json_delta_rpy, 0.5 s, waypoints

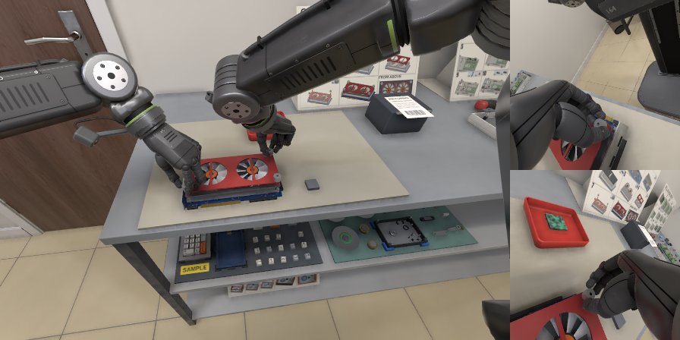R 512 -97 67, 1 0 -100, 59 -81 0, 12, tips 11 26 105, 20 52 104, 5 50 105, -8 34 48, -18 35 43. L 431 83 67, 0 0 -100, 51 86 0, 10, tips 15 -27 105, 20 -49 106, 5 -51 105, -8 -34 48, -18 -34 43. Base. Camera 134 -10 387, 70 -10 -71, -14 -99 0

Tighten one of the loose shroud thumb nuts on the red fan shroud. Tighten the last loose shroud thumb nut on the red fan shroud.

{"right": {"position": {"x": -0.9, "y": 1.0, "z": 1.2}, "rotation": {"roll": 0.2, "pitch": 0.4, "yaw": 49.4}, "grip": 0.23, "thumb": {"thumb_x": 1.4, "thumb_y": -2.5, "thumb_z": -0.7}, "index": {"index_x": 0.0, "index_y": 2.8, "index_z": 0.0}, "middle": {"middle_x": 0.0, "middle_y": 4.6, "middle_z": -0.2}, "ring": {"ring_x": -0.2, "ring_y": 0.6, "ring_z": -0.5}, "little": {"little_x": 0.3, "little_y": 0.3, "little_z": 0.3}}, "left": {"position": {"x": -0.3, "y": -0.2, "z": 2.1}, "rotation": {"roll": 0.4, "pitch": -0.2, "yaw": 49.0}, "grip": 0.28, "thumb": {"thumb_x": -2.2, "thumb_y": 4.6, "thumb_z": 0.0}, "index": {"index_x": -0.3, "index_y": -8.2, "index_z": 0.0}, "middle": {"middle_x": 0.0, "middle_y": -5.8, "middle_z": 0.1}, "ring": {"ring_x": 0.0, "ring_y": 0.1, "ring_z": 3.1}, "little": {"little_x": 1.0, "little_y": 1.3, "little_z": 3.7}}, "base": {"forward": 0.0, "left": -0.1, "turn_left": 0.0}}
